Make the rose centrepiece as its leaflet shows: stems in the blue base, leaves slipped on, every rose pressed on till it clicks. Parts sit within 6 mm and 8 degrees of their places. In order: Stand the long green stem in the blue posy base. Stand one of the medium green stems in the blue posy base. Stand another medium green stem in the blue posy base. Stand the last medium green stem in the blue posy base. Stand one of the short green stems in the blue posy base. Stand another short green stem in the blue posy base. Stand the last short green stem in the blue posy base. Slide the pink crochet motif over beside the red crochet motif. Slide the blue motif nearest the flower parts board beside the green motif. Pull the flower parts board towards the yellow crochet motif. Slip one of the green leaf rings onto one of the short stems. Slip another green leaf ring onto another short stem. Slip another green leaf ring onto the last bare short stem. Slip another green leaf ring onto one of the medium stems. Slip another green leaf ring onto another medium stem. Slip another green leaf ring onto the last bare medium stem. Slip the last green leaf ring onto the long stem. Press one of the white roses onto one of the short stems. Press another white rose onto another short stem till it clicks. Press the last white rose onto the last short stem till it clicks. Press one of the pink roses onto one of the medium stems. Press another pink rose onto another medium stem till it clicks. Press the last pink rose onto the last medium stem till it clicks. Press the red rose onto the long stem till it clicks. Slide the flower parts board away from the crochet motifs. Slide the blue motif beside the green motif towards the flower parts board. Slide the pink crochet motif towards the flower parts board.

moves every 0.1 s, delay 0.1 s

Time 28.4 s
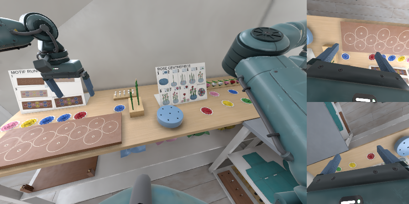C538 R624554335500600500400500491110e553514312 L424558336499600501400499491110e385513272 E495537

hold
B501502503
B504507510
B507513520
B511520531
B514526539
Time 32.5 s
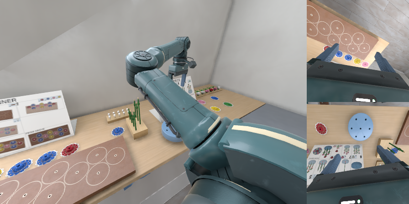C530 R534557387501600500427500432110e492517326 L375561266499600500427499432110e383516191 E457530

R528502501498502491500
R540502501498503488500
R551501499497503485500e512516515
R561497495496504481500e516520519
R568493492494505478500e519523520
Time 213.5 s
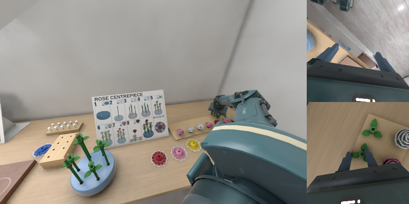C530 R626626418529587540580500440040e589548330 L387576229499600500427500432110e389534154 E457530

R479484490500492500500e530502470 Le501500500
R471483487500489500500e530504468
R462481482500485499500
R454480478500482500500
R449480475500480500500
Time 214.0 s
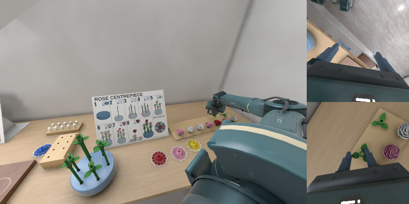C530 R608616410520587546592500460040e604549313 L387576229499600500427500432110e389534154 E457530

R448483474500480500500
R447486474499480500500e511504477
R447486473499480500500
R447486472499481500500
R448487471499481501500
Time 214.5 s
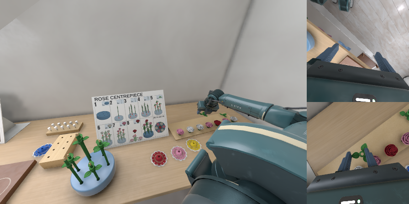C530 R580606396503586551600499495040e610550301 L387576229499600500427500432110e389534154 E457530

R448488470499481501500e504501490
R448488470499481500500e502501495
R449488470499482500500e501500498
R448488470498481500500e500500502
R448487471499480500500e497498508
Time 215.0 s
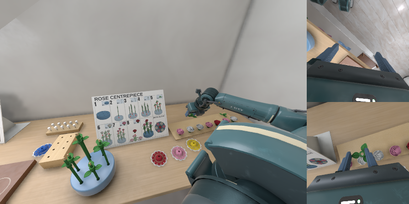C530 R553598380486586548596499528040e611550299 L387576229499600500427500432110e389534154 E457530

R448486471499480500500e496499511
R448487471499480500500e494500515
R448486472499480501500e491497520
R449486472499480501500e489495523
R448485472499481500500e486497528
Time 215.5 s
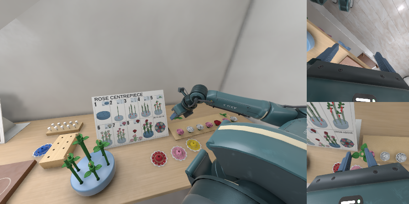C530 R525590364469587539579500561040e607548308 L387576229499600500427500432110e389534154 E457530

R449485472500481500500
R449485473500482500500
R449486472500483500500
R449485472500484500500
R449485470500485500500
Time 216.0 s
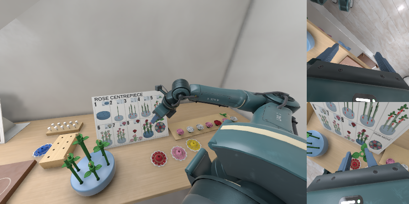C530 R500583351460587529557499582040e597546322 L387576229499600500427500432110e389534154 E457530

R450486469499486500500
R452487467500488501500
R455487464500491501500e452483527
R458488460500493500500e448481524
R460489457500495500500e444480520
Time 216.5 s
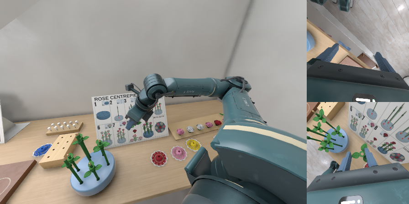C530 R472575330454587519537499593040e568536343 L387576229499600500427499432110e389534154 E457530

R462491455e440480515
R463492454500499501500e436480509
R462494454e433481503
R461497457499499500500e433483496
R461501465e440489492
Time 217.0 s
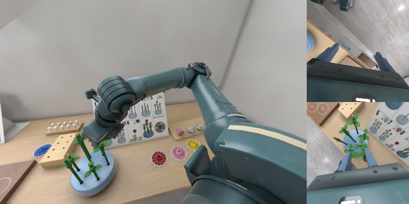C530 R451571306454587517535500594040e532525346 L387576229499600500427499432110e389534154 E457530

R463503474500498500500e450494490
R469504484500497501500
R476504492
R483503497500498501500
R489503498500498500500
